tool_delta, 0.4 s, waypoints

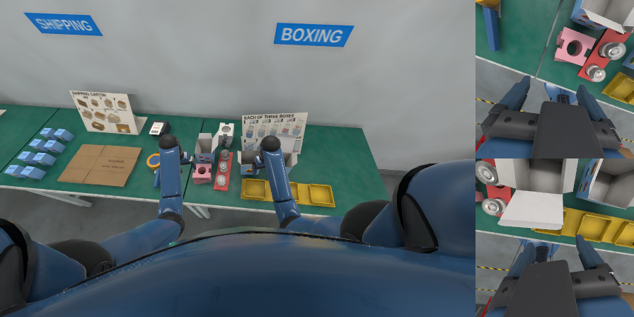R 128 734 359, 0 100 0, 96 0 28, 81. L -281 754 380, 0 100 0, 99 0 12, 94. Base. Camera 990, 0 87 50, 100 0 0

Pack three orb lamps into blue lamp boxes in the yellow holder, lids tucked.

R527595520499500427471 L500500500
